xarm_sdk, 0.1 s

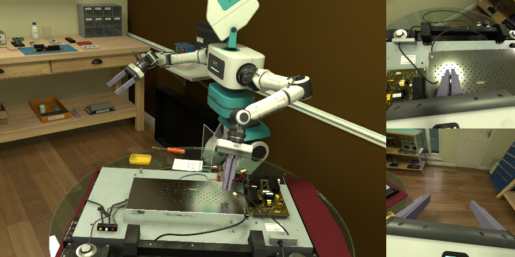R 648 -158 266, 81 11 -57, 13 -99 0, 128. L 385 699 161, 30 39 -87, 93 -31 18, 5. Base. Camera 923 1664 888, -34 -84 -42, -94 35 6
right.set_servo_cartesian([648.1, -157.6, 266.3, -179.9, -55.2, 7.6])
right.set_gripper_position(850)
left.set_servo_cartesian([385.2, 698.9, 161.2, 168.0, -27.4, 77.4])
left.set_gripper_position(33)
base.move(0.0, 0.0, 0.0)

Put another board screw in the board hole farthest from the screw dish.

right.set_servo_cartesian([648.3, -157.6, 266.6, -179.9, -55.2, 7.6])
left.set_servo_cartesian([340.7, 730.1, 158.0, 172.9, -22.7, 76.9])
left.set_gripper_position(0)
